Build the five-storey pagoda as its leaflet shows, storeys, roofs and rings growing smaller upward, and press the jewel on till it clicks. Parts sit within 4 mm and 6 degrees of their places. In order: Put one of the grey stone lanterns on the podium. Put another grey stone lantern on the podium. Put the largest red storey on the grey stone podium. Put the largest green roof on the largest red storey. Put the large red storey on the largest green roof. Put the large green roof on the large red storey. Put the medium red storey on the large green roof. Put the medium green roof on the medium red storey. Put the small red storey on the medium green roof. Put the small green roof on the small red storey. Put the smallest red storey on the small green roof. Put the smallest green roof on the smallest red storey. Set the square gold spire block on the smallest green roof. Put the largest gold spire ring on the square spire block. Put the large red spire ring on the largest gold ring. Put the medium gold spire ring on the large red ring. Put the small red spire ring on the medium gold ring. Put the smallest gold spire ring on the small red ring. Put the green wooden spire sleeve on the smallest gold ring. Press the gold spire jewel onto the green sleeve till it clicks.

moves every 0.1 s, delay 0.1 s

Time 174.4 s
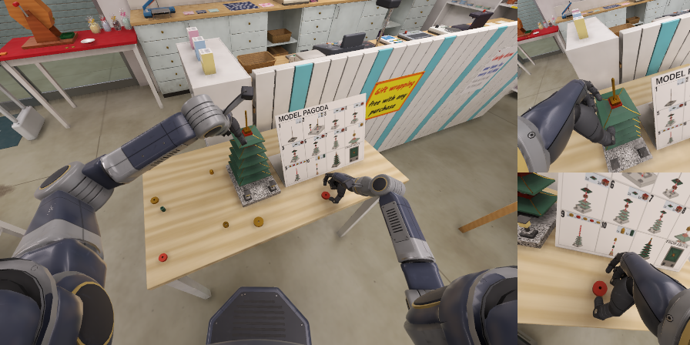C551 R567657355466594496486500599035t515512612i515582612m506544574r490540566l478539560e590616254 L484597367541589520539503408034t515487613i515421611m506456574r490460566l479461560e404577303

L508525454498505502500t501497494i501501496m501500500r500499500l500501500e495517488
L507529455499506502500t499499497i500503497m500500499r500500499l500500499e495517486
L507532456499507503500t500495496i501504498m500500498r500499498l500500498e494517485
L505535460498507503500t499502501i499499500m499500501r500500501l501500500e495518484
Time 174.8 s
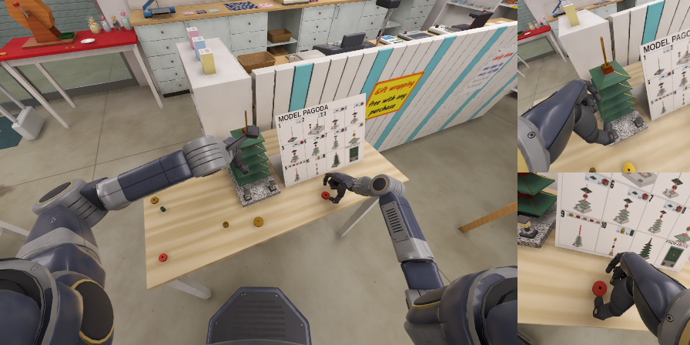C551 R567657355466594496486500599035t515512612i515582612m506544574r490540566l478539560e590616254 L487610347539591515531502405029t515483610i516423611m506456573r490460565l479461559e401585297

L503539464498507503500t500499500i500502498m499500500r500500499e494518482
L502545471498507503500t501503498i500497497m500500502r500500502l500500502e493517480
L504548477498506503500t500500499i500499500r500500501l500500501e496516483
L509549481499506502500t501501498i500498499e502515488
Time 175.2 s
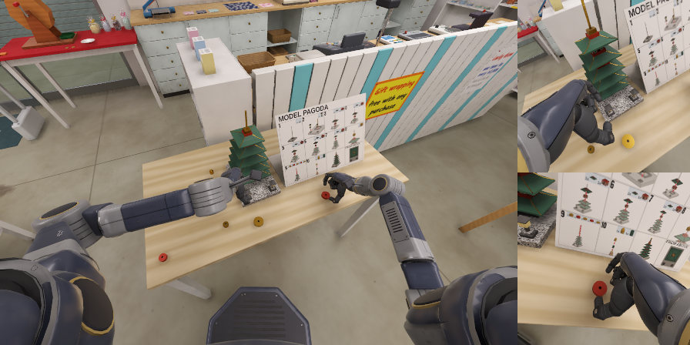C551 R567657355466594496486500599035t515512612i515582612m506544574r490540566l478539560e590616255 L488629334536593509521501402030t516484609i516422608m506456574r490460566l479461560e399592289

L514547483499506502500i500499499e508516493
L516543485499504502500e513516497
L517537487500503502500e515515499
L513530490500502501500e513512499
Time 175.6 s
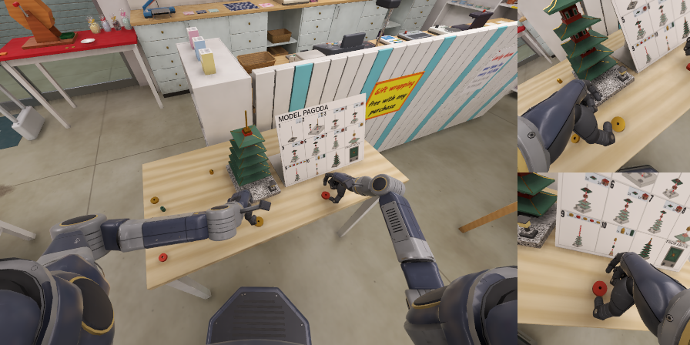C551 R567657355466594496486500599035t515512612i515582612m506544574r490540566l478539560e590616254 L495648327534594505514500401030t516484608i516422608m506456574r490460566l479461560e404599287

L508524493
L504516496500501500500
L501509499
L499505500500500500500
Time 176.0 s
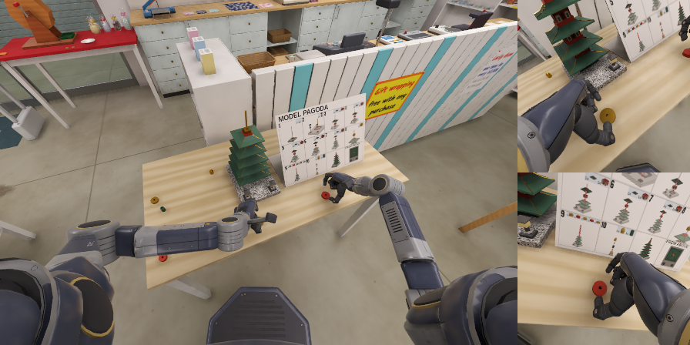C551 R567657355466594496486500599035t515512612i515582612m506544574r490540566l478539560e590616255 L498656326534594505513500401030t516484608i516421608m506456574r490460566l479461560e406602286

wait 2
L500499499
L500500499
L500505499
L499511499
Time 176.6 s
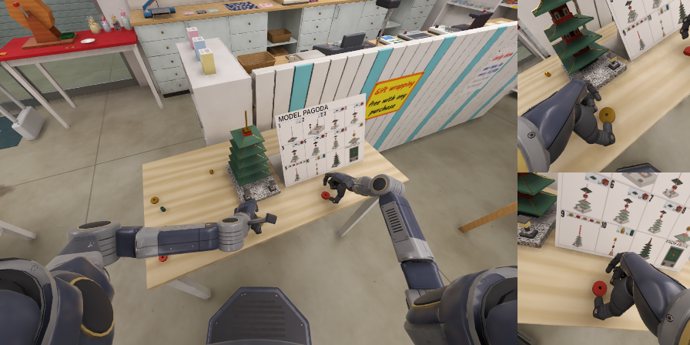C551 R567657355466594496486500599035t515512612i515582612m506544574r490540566l478539560e590616255 L498657326534594505513500401030t516484608i516421608m506456574r490460566l479461560e406603286

L499513499
L500512498
L500509499
L499506499
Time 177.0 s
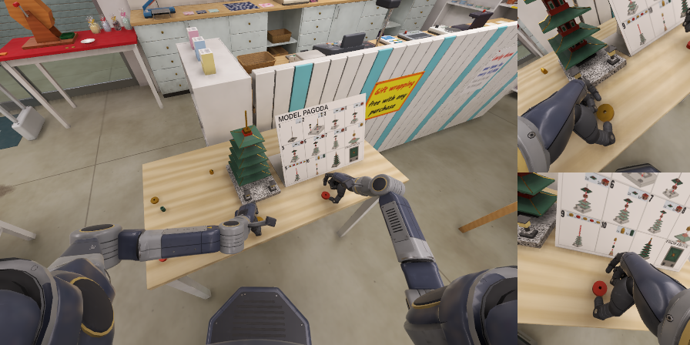C551 R567657355466594496486500599035t515512612i515582612m506544574r490540566l478539560e590616255 L498663326534594504513500401030t516484608i516421608m506456574r490460566l479461560e407604284

hold
hold
hold
Lt501493499i501508500
Lt501489499i501512500
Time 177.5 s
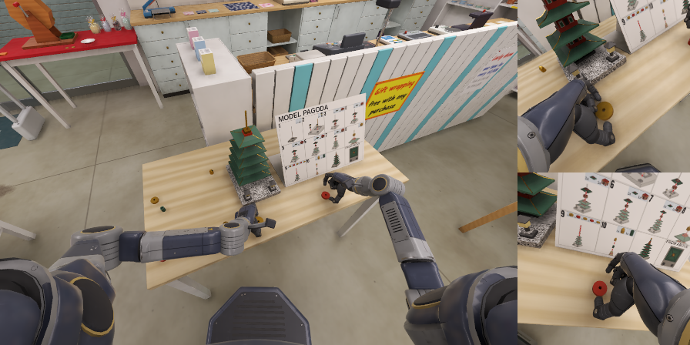C551 R567657355466594496486500599035t515512612i515582612m506544574r490540566l478539560e590616255 L498664326534594505513500401030t516484608i516421608m506456574r490460566l479461560e407605284

Li501510500
Lt499499499i500502499m500500499r500500499l500500499
Lt500498498i501503498m500500497r500500497l500500498
Lt500495497i501506496l501500497
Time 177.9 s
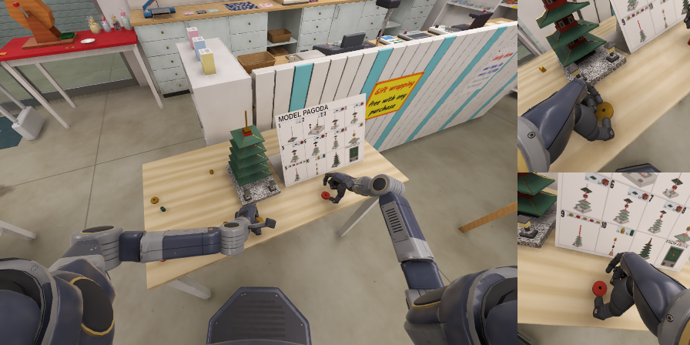C551 R567657355466594496486500599035t515512612i515582612m506544574r490540566l478539560e590616255 L498664326534594505513500401019t517477607i517430608m506456574r490460566l479461559e407605284

L500498500t501494498m500500497r500500497
L500494499t501491498i501509498m500500497r500500497l501499497e499496504
L499486500m500500497r500500497e498494506
L498477502m500500497r500500497l500500498e496493507
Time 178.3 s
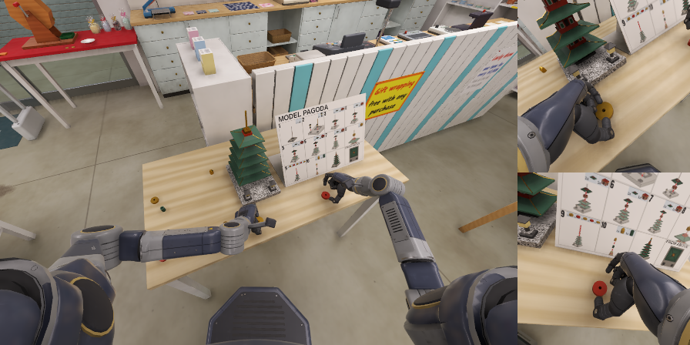C551 R567657355466594496486500599035t515512612i515582612m506544574r490540566l478539560e590616254 L498662326534594505513500401018t517477606i517431607m506456570r490460562l479461556e406603285

L496468507t501490497i502510497m500500497r500500497l500500498e495489508
L494460513t501489496i502510496m500500497l500500498e494484511
L493455517m500500497r500499497l500499498e493481514
L492453519e493480515
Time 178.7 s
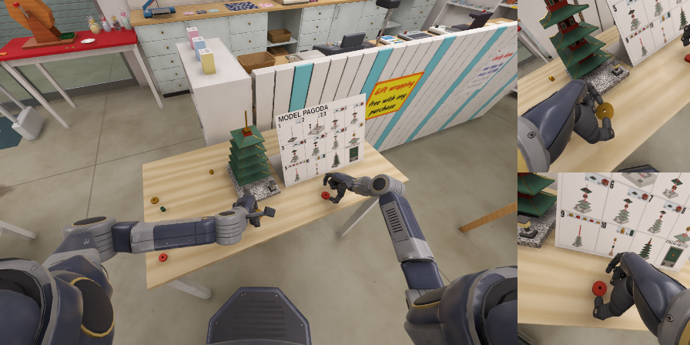C551 R567657355466594496486500599035t515512612i515582612m506544574r490540566l478539560e590616255 L496647330534594505513500401018t517477607i517431608m506456566r490460559l479460553e404597290

L492453520m500499498l500499498e495478516
L493453521e496476516
L494452521m500499498r499499499l500499499e498475516
L496452521e500474517
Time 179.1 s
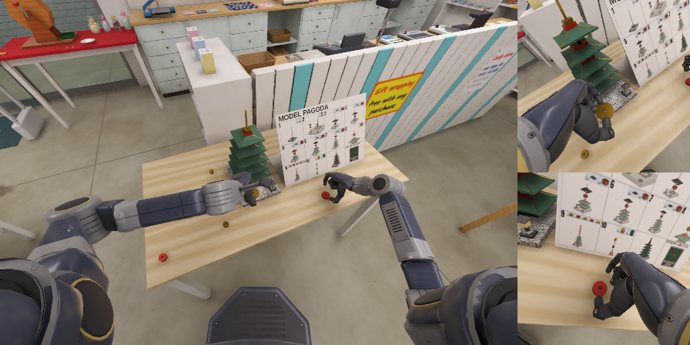C551 R567657355466594496486500599035t515512612i515582612m506544574r490540566l478539560e590616254 L493626340534594504513500401018t517476607i517431608m506455564r490459557l478459551e402587296

L498453521e502474518
L499452521r500498499e505473518
L502452521e508473518
L505453521e511472518
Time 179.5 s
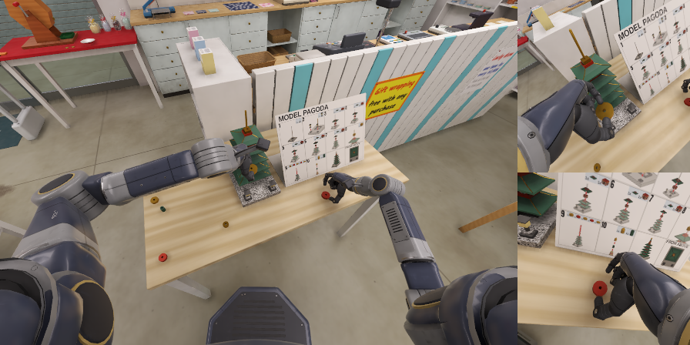C551 R567657355466594496486500599035t515512612i515582612m506544574r490540566l478539560e590616254 L492605349534594504513500401018t517476607i517431608m506455563r490457556l478459551e404575304

L506454522e512472517
L506455525e515473516
L503459529e514476513
L496466535e510480509
